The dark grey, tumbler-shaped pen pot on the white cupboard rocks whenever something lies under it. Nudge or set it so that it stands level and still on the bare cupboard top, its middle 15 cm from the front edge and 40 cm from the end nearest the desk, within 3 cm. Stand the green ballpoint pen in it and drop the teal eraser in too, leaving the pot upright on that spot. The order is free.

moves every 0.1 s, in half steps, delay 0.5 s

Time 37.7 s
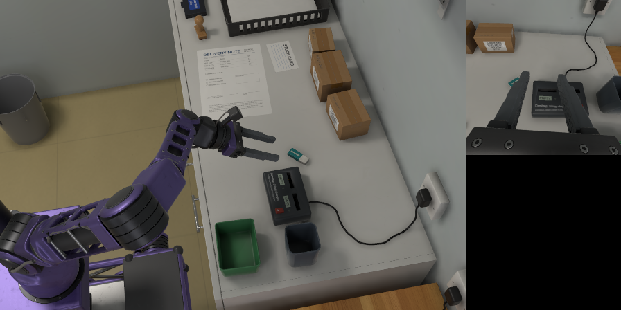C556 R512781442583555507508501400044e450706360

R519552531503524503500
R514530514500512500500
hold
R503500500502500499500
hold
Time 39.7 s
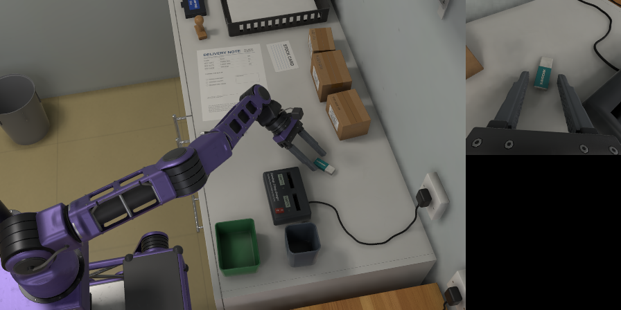C556 R543819455569561460450500413044e459751407

R500474500
R500456500
R506482495
R514520492
R514532492
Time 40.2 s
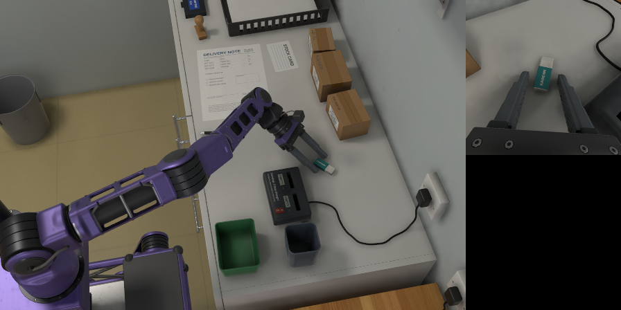C556 R544820454569561460450500413044e459752407

R509522495
R505512496
hold
hold
R500500500500502500470
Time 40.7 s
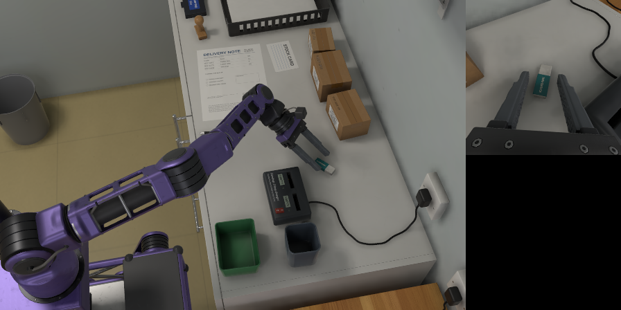C556 R545816453569561460450500413044e459751406

hold
R498500501500500500500
hold
hold
hold
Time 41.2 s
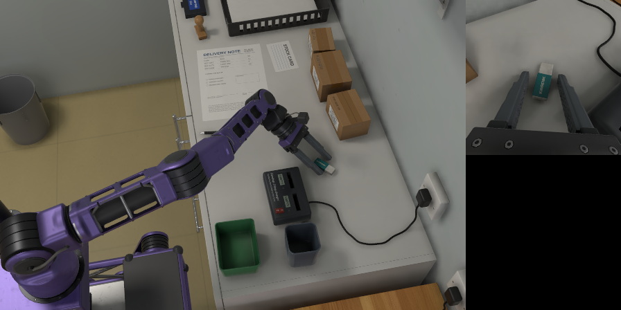C556 R547820452569561460450500413044e459753406

hold
R500500500500500500490
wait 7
R497478490500496500500
R493454475501492502500
R484444449502486506500e521426401
R476448429505478509500
R472450415505474509500
R468456413503474510500
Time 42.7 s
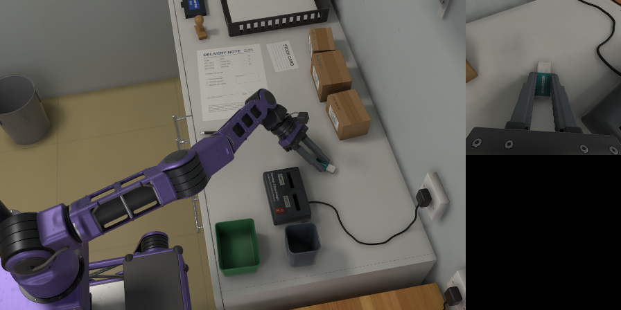C556 R547820453569561460450500414021e459753407

R467460411502474512500
R467460411502474512500
R468462410500474510500e453442378
R468462410500474510500e446452382
R468464410502474512500
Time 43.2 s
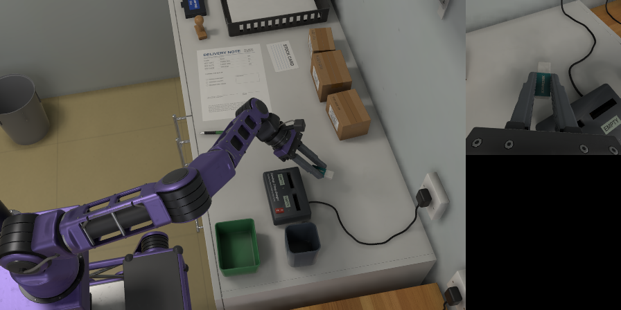C556 R543807440571564471462501407021e463733380

R467464411502474512500
R467470411500474510500
R469476414499476508500e424474415
R477492434501482507500
R485508459501488504500
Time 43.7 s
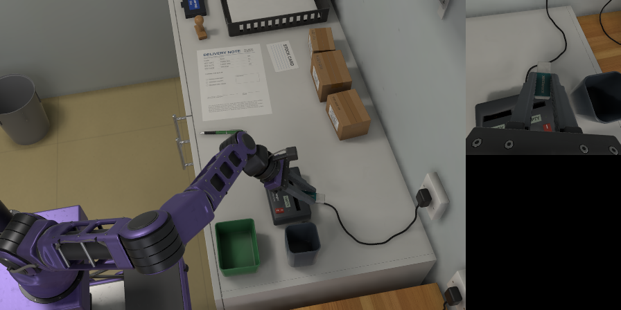C556 R533795413570571492489500401021e452715346

R493510482
R498504494
hold
hold
R508518504
